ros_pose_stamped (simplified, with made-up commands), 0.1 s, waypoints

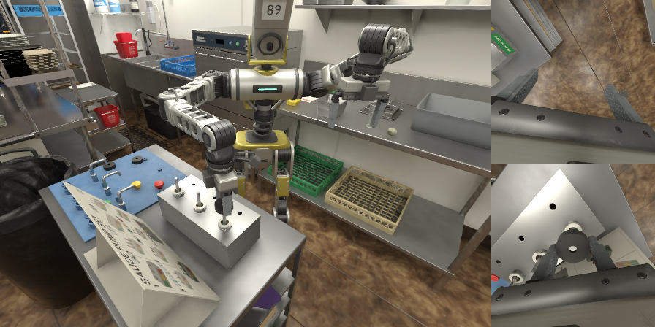R 575 -168 195, 0 0 -100, 94 34 0, 51. L 452 199 372, 0 0 -100, 0 100 0, 110. Base. Camera 1055 -130 646, -83 4 -55, 5 100 0
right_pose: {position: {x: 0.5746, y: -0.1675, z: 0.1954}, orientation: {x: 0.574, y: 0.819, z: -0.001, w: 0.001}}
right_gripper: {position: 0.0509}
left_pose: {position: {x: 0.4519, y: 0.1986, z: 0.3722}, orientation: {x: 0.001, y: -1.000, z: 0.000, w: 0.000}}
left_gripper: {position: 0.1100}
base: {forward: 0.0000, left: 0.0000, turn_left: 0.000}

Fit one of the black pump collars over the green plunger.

right_pose: {position: {x: 0.5757, y: -0.1689, z: 0.1836}, orientation: {x: 0.574, y: 0.819, z: -0.001, w: 0.001}}
right_gripper: {position: 0.0411}
left_pose: {position: {x: 0.4520, y: 0.1993, z: 0.3724}, orientation: {x: 0.001, y: -1.000, z: 0.000, w: 0.000}}
base: {forward: -0.0001, left: 0.0000, turn_left: 0.000}
